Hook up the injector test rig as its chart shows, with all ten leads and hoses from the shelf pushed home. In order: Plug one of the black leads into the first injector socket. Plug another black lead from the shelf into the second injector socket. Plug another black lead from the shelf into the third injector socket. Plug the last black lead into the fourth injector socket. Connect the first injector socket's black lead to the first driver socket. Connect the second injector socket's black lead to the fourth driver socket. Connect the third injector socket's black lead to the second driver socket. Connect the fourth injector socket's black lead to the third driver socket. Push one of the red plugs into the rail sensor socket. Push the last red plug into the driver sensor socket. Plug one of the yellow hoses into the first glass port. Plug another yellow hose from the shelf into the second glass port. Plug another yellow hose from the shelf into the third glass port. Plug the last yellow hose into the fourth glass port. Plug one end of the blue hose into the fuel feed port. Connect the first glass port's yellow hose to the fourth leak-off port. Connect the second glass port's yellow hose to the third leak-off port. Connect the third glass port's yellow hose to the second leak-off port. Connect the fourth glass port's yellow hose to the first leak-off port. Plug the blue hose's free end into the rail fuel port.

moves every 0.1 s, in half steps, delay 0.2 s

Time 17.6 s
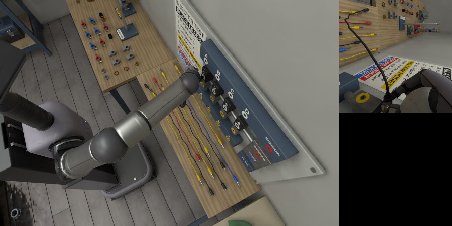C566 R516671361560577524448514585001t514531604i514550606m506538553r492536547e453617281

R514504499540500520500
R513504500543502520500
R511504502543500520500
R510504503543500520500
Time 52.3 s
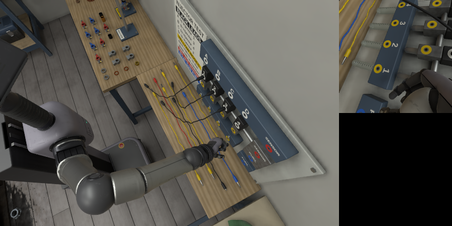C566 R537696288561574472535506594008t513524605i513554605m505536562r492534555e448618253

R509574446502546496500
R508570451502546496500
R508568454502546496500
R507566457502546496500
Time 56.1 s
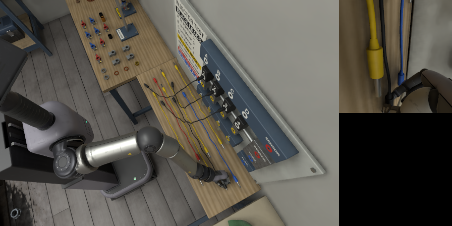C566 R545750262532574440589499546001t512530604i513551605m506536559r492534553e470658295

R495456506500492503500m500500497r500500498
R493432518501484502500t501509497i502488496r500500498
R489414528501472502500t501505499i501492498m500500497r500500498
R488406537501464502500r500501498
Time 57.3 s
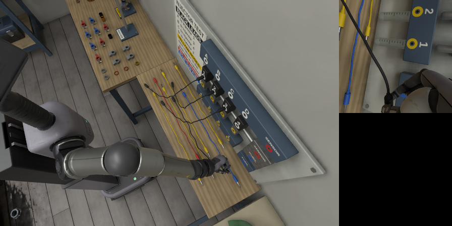C566 R541715277554575462556501583002t512530604i513551606m506538553r492536547e459624273

R488422544500454503500e460568319
R490422540501456502500e472602338
R490422540501456502500e482608381
R488426537501456502500
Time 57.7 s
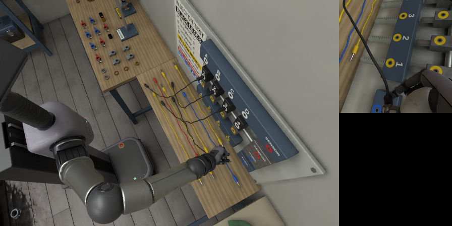C566 R539701285561576478531502595002t512529604i515550606m506538552r492536547e452625247

R486430538501456502500
R485434536501454502500
R483438533501454502500t502510497i500489496r500501499
R483442531500454503500t502506498i500493497
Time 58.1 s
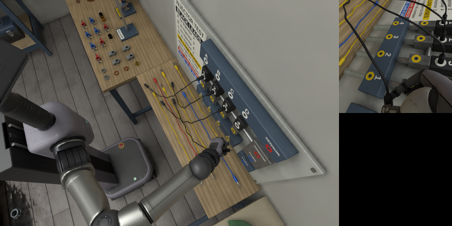C566 R538689292564577495506502600002t512529604i515550606m506538552r492536547e450641231

R481444527501456504500i500493498m500500501
R479446526500456503500t501507498r500499501
R482450526501458502500
R491454527501460502500
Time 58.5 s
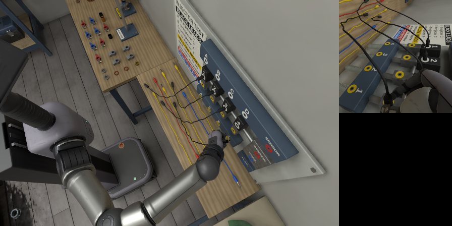C566 R535679298561578512479501598003t513529604i513551605m506538553r492537547e452643232

R503466528501470502500
R514478525501480502500
R513488518
R507494510
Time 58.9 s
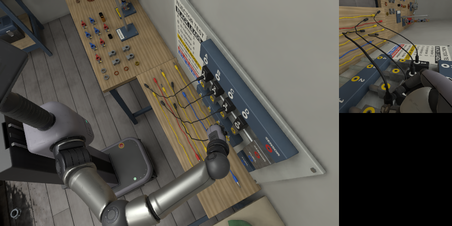C566 R534672302556579526458500591003t513529604i513551606m506538553r492536548e455642238

hold
hold
hold
hold
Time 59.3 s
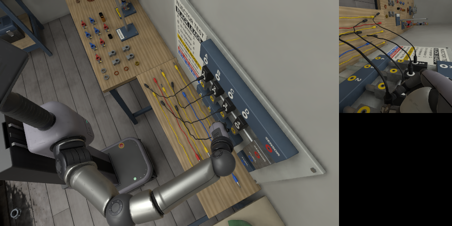C566 R536671304555579528455500589003t513529604i513551606m506538553r492536548e458641241

hold
Rt499507498m500500501
hold
hold
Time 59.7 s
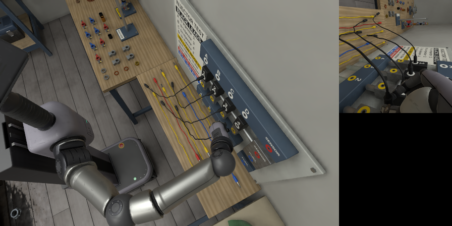C566 R536671304555579527455500590003t513529604i513551606m506538553r492536548e457641241

hold
hold
hold
R505498504498498501500
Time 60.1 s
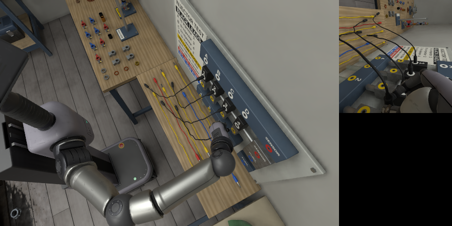C566 R536671304555579527455500590003t512529604i513551606m506537554r492536548e457641241

R513498508
R524500515498496501500
R529500518500496500500
R525500516
R517498512
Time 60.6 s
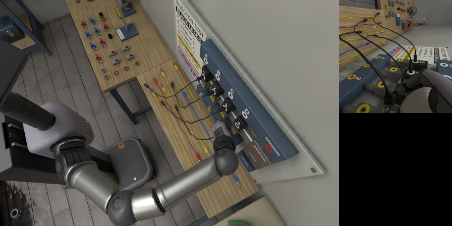C566 R538671305554579528454500589003t512529604i513551606m506538554r492536548e459641245

R510498507
R506498505503500500500
R504498502512500506500
R506500501527500512500t500508498i501491497
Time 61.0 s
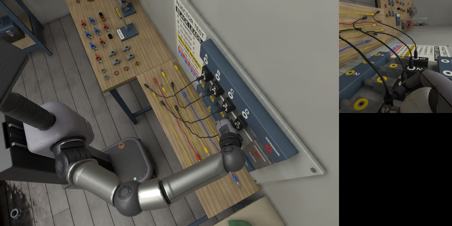C566 R542671307554579529453500588003t512529604i513551606m506538554r492536548e462641250

R506500498536500518500t501510497i502489496m500500499
R506502498541500521500t500511496i502488495
R506502498541500521500t500513495i502487495r500501499
R504502499540500520500t500515495i502486495
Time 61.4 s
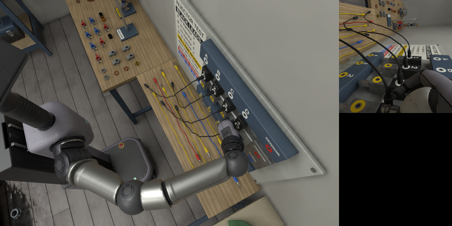C566 R542671307549578538453487588002t513529604i513550605m506537554r492536548e464644251

R504500499528502514500i502485495
Rt500515495
Ri503485494
hold
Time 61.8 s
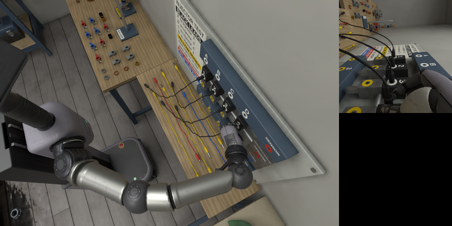C566 R543671307540573555456462582002t513529604i513550605m506537553r492537547e466650251

hold
hold
hold
R500500507487500492500t500518493i502482493
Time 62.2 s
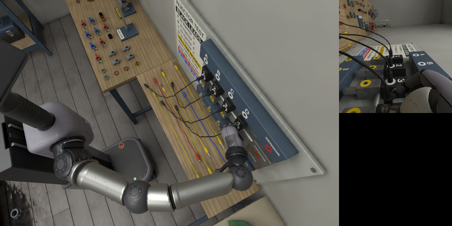C566 R543671307540572557457460581002t513529604i514550605m506537553r492537547e466651251

R502500509474500485500t502527488i504474487
R501500512463500481500t502528487i504473486
R503500510459500479500t502528486
R504500512456500478500
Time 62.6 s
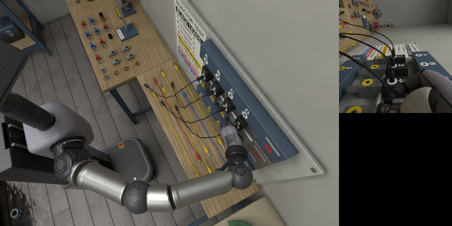C566 R543671307542574552456466583002t513529604i515549605m506537553r492537547e465649251

R506500511456500478500
R507500512459500479500
R507502512460500480500
R507502510472502486500
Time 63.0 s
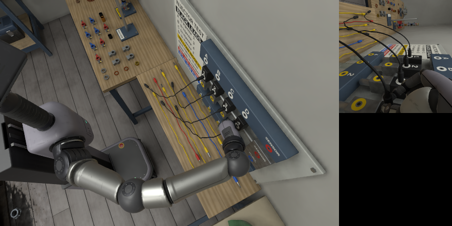C566 R543671307552579533453493588001t513530604i514550605m506537553r492537547e464643252

R508502507484502492500
hold
hold
hold
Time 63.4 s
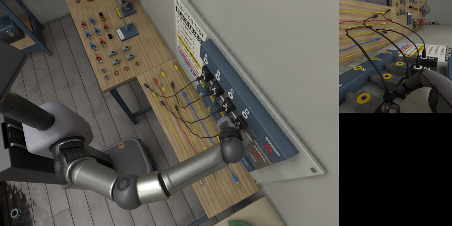C566 R543671308558579519454513588001t514530604i514550605m506537553r492537547e463638254

R510500503514500505500
R511500502527500512500
R513502500539500518500
R513504500541500521500t500527487i505472485
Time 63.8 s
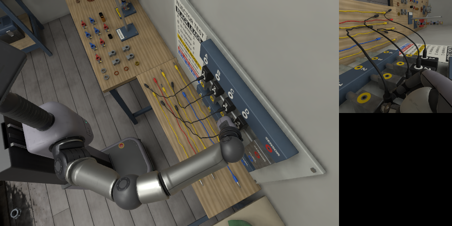C566 R543671308558579520454513588001t514530604i514550605m506537553r492537547e463638254

R511504502543500520500
R512504503543502520500
R512504503543502520500
R512504503537502519500
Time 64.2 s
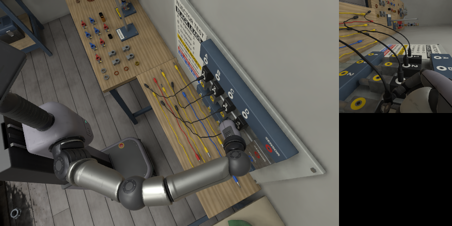C566 R543671307549578538453487587001t514530604i514550605m506537553r492537547e465645254

R512504506513500508500
R510502510488500494500
R510500513467500483500
R508500514461502479500
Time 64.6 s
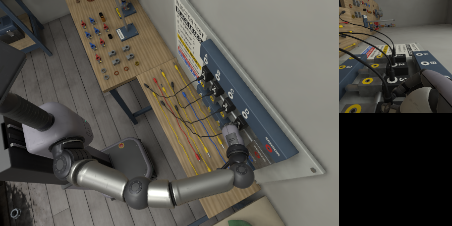C566 R544671307541574554456464582001t514530604i514550605m506537553r492537547e467650254

R510502513459502479500
R510504513459502479500
R508504511456502478500
R507502510461500479500
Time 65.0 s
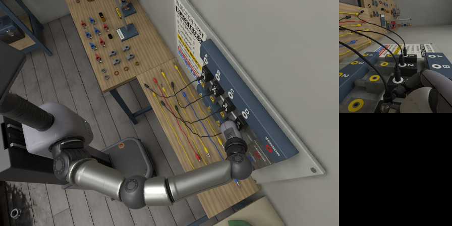C566 R544671308549578539453486587001t515530604i514550605m506537553r492537547e465645254

R509502508484500492500
R511502504512500506500
R512504503532502516500t499527487
R513504500540502520500
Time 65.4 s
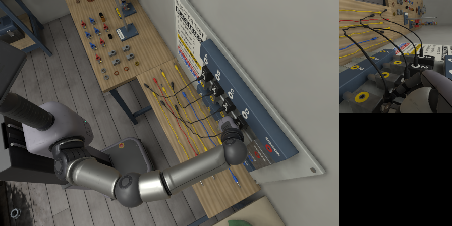C566 R544671308557579522453509588001t514530604i514550605m506537553r492537547e464639256

R511504502540500520500
R512504503543500520500
R514504505543500520500
R514506505540502520500
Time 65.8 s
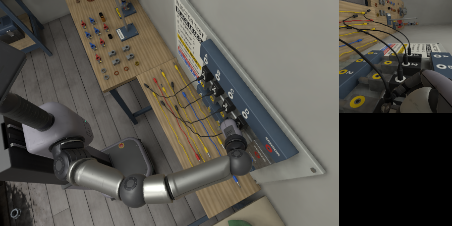C566 R544671308549579538454487588001t513530604i514550605m506537553r492537547e466645255

R512504506528502514500
R510504507
hold
hold
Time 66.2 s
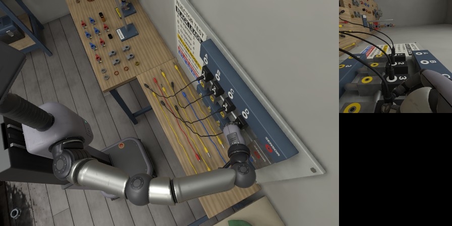C566 R545671308540573555456462582001t513530604i514550605m506537553r492537547e468651256

R505502506t499520492i503478490
R501500504t500507498i501492498
R500500503t500499500i500501500
R498498501t500498500i500502500
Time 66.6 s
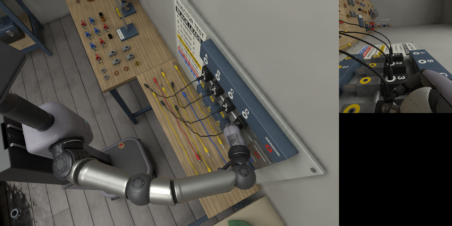C566 R545671308540572557457460581001t513530604i514550605m506537553r492537547e468652256

R492486493t500497500i500503500
R479472483501500502500t500497500i500503500
R447458480503502510500
R416460491505506524500t500498500i499501500m500499503r500499503
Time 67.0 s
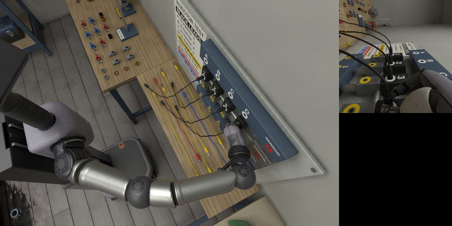C566 R545671307540572557457460581005t513527604i514553606m506537553r492537547e467651254

R395482517505510534500m500499506r500499504
R393512544506512541500m500499506r500499504e450514418
R400540563507512542500t499499500m500500505r500499505
R409556572507512542500m499500504
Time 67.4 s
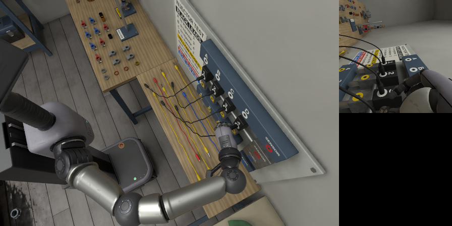C566 R533665306534575557465454581008t513525604i514555606m506536556r492536549e459647240

R413564574506512541500i499500499m499500502r500499504
R414568575506512541500m500500502
R414570575503514540500
R417572576501514542500
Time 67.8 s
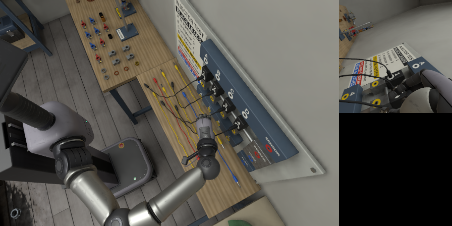C566 R517674317519579558484444581008t513524604i513555606m505536561r492535554e454652231

R418572575500516540500
R420572576500516540500
R420572576499518541500
R420572576497518542500
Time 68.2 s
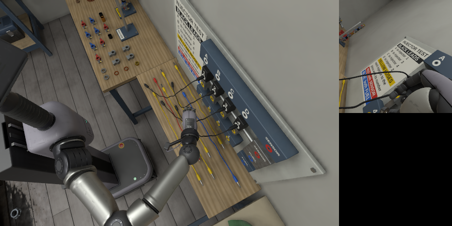C566 R502686330504581558506442581009t512524604i513555605m506536562r492534555e454653230

R422572576496518541500
R424574578493518540500
R427574583492518539500
R429574584490516540500
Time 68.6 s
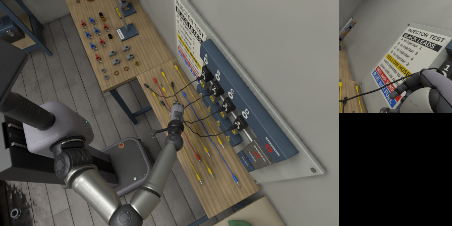C566 R488699343490581557529447580009t512524604i513555605m506536562r492534555e458654235

R433574586490516540500
R435572587487516540500
R438572590485518539500
R439572592483518538500
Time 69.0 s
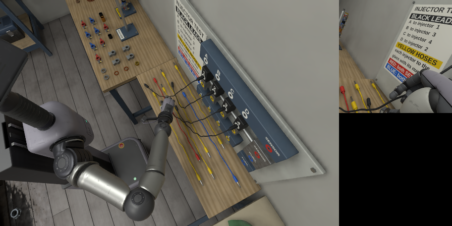C566 R475712357476580555548461579009t512524604i513555605m506536562r492534555e466658247

R440574593483518538500
R442574592485516536500
R444572588487514535500
R445568580487514532500
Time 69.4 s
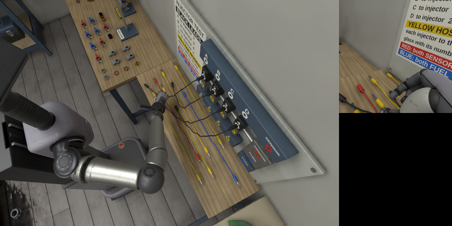C566 R464725373462578550563482575009t512524604i513555605m506536562r492534555e472663266

R457554563490510523500
R467538543494506515500e492538549
R483520523e496524521
hold
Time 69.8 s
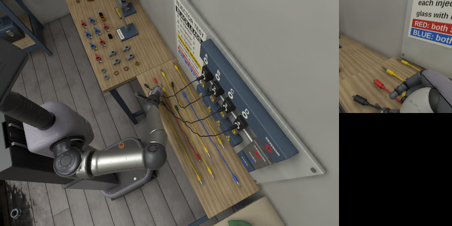C566 R455737387451573548571501571009t512524604i513555605m506536562r492534555e472670284

R497502502
hold
hold
hold
